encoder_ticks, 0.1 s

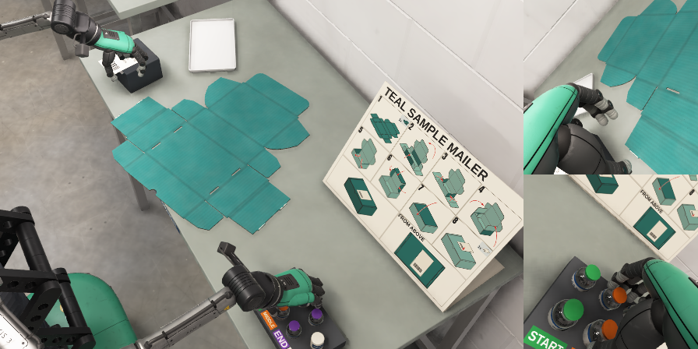R joints 19 54 -15 85 51 -52 4, 542 -446 870, 3 -4 -100, 100 2 3, 70, tips 15 4 125, 21 90 126, 4 90 126, -12 85 121, -27 85 110. L joints 22 55 -19 116 46 -73 24, 489 267 967, 0 1 -100, -98 18 0, 52, tips 15 -13 125, 24 -80 125, 6 -80 125, -10 -40 66, -22 -39 59. Torso joints 316. Base. Camera 244 -849 1947, 30 53 -79, 86 -51 -1
2265,2666,1879,3010,2626,1458,2090,70,15,4,125,21,90,126,4,90,126,-12,85,121,-27,85,110,2303,2674,1828,3373,2572,1220,2316,52,15,-13,125,24,-80,125,6,-80,125,-10,-40,66,-22,-39,59,316,0,0,2048

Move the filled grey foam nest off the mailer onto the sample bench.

2261,2667,1881,3011,2626,1462,2091,64,15,3,125,21,91,126,4,91,126,-12,86,121,-27,85,110,2303,2674,1828,3373,2573,1220,2316,52,15,-13,125,24,-80,125,6,-80,125,-10,-40,66,-21,-39,59,316,0,0,2048
